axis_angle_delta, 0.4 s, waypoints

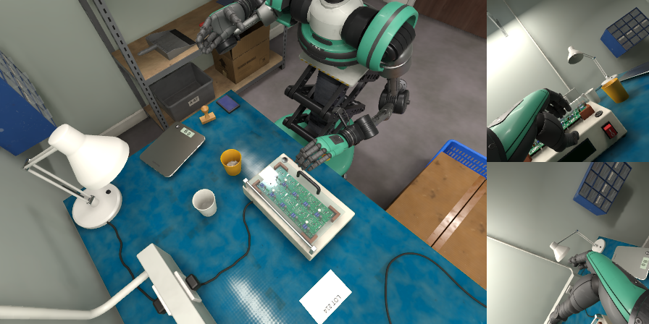R 537 -50 428, 63 77 9, 77 -60 -21, 96, tips 15 -12 123, 21 106 124, 4 106 125, -13 107 122, -28 104 102. L 508 254 99, 71 -20 -67, -65 18 -74, 41, tips 15 -19 124, 21 -75 125, 4 -75 125, -12 -76 122, -28 -77 110. Camera 903 485 831, -30 -43 -85, -73 68 -9

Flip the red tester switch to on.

right position: 0.0 0.0 -0.1
left position: 0.0 -4.8 -1.3; rotation: 0.40 0.86 0.33 1.2; gripper: 8.0; thumb: 0.0 2.0 0.0; index: 0.0 -1.9 0.0; middle: 0.0 -1.9 0.0; ring: 0.0 -1.9 0.0; little: 0.1 -1.6 -0.2
